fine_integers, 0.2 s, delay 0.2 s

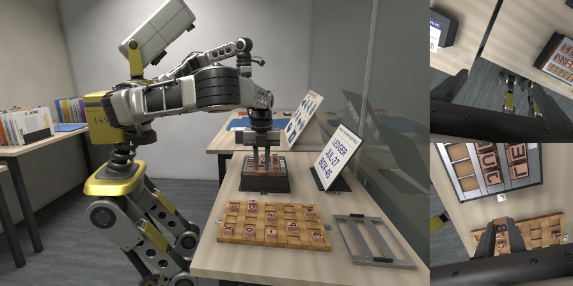R 435 -139 875, 0 -1 -100, 97 -23 0, 21. L 447 276 1067, 0 0 -100, 0 -100 0, 110. Base. Camera 275 -892 1183, 2 96 -28, 100 -3 -5
43542,-13879,87494,24605,19454,-58,2069,44656,27565,106696,-31414,-6,6,11000,0,0,0

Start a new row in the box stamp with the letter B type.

41535,-6553,87203,24628,19484,2,0,44658,27579,106717,-31423,-6,-1,11000,-15,4,-2
